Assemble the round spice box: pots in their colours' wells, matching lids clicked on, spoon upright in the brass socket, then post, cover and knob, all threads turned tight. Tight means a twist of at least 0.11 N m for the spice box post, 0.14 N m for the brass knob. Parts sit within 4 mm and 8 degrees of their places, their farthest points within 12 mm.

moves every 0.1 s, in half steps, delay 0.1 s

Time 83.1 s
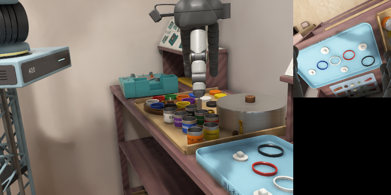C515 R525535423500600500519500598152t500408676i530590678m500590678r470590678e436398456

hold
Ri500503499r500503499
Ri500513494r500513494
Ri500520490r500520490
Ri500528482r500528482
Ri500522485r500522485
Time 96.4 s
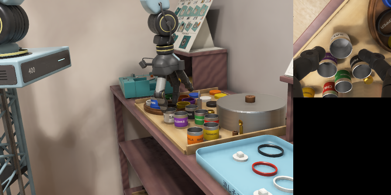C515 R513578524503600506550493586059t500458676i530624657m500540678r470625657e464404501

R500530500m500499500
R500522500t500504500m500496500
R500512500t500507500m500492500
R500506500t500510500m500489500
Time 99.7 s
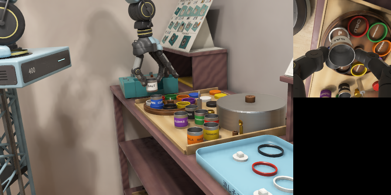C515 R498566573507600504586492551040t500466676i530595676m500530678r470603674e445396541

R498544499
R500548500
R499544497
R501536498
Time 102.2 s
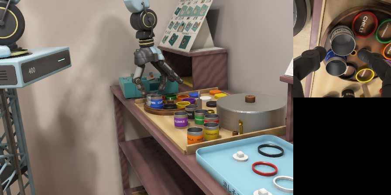C515 R499574568506600503588493547055t500460676i530620662m500538678r470620661e452400542

R528472399500522500500r500504496
R529480398500522500500i500505496r500502498
R530488396500522500500r500502498
R530492396500522500500i500502498r500504496
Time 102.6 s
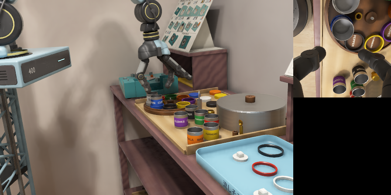C515 R505567549507600503594492534058t500458676i530623659m500540678r470622659e450396529

R530496396499524502500r500504496
R528498395499524502500
R528502395500524500500r500504496
R530504393498522499500
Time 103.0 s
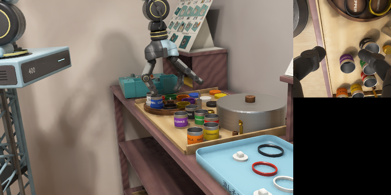C515 R511566527507600502598493518058t500458676i530625657m500540678r470622659e452395518

R530506393498522499500
R530510396498522499500
R528512395500524500500
R530512396500524500500
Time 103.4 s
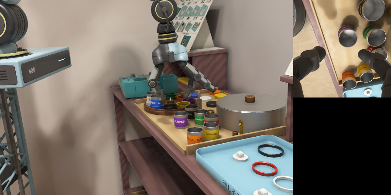C515 R517568506507600500600493502058t500458676i530625657m500540678r470622659e456397507

R529516398498522499500
R529520398498522499500
R526524403498522499500
R525526412500520500500
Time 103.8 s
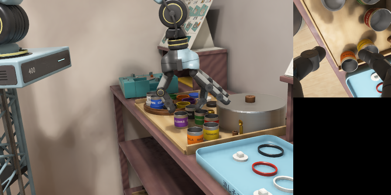C515 R523571484507600499599493485058t500458676i530625657m500540678r470622659e461402497

R517526435500514500500
R510522461498508499500
R503514483
hold
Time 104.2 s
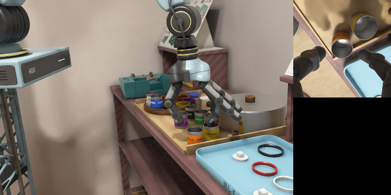C515 R527576471506600499597494475058t500458676i530625657m500540678r470622659e466408489

hold
R500500500
hold
R500510500
R499524502
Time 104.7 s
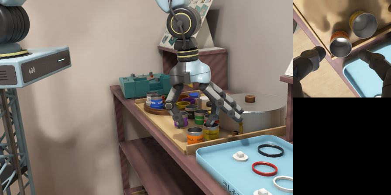C515 R527577470507600498596493475058t500458676i530625657m500540678r470622659e467408490

R499534502
R500532500r500503497
R500522500501500498500t500504500m500496500
R500512500t500507500m500493500
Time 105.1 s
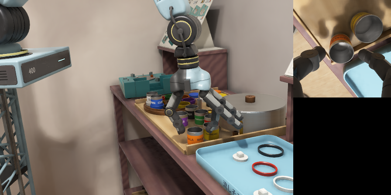C515 R527582470507600498596493475058t500458676i530625657m500540678r470622660e470412489

Rt500510500m500490500
Rt500501500m500499500
R500500500t500504499i500498502m500494499r500502498
Rt500508498i500493506m500488497r500499501
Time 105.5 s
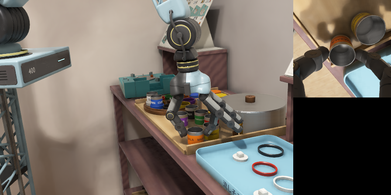C515 R527584470507600498596492475045t500465676i530625657m500533678r470621660e471413487

Rt500513497m500481495r500495504
Ri500493506m500484496r500493506
Ri500492506m500484496r500492506
R500490500t500512498i500492506r500492506
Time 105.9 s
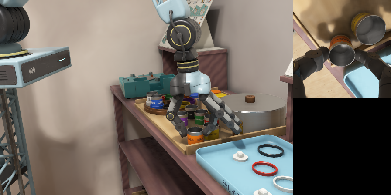C515 R527584470507600498596492475040t500466675i530618662m500530677r470617664e471413487

R499476502i500492506r500493505
R501452510500504500500i500492505
R502432520500506500500
R501422543500514500500t500511497i500497502m500483495
